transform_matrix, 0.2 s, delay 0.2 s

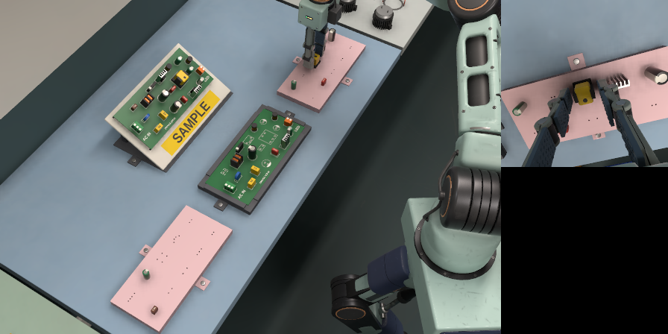R 234 -575 44, 0 0 -100, -56 -83 0, 41. Base. Camera 432 569 1158, -2 -59 -81, -100 4 0
matrix: 0.831 -0.556 -0.001 0.234 -0.556 -0.831 -0.002 -0.575 0.000 0.002 -1.000 0.044; gripper: 0.041
base: 0.000 0.000 0.000

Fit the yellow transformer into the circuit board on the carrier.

matrix: 0.831 -0.556 -0.001 0.234 -0.556 -0.831 -0.004 -0.575 0.002 0.004 -1.000 0.044; gripper: 0.020
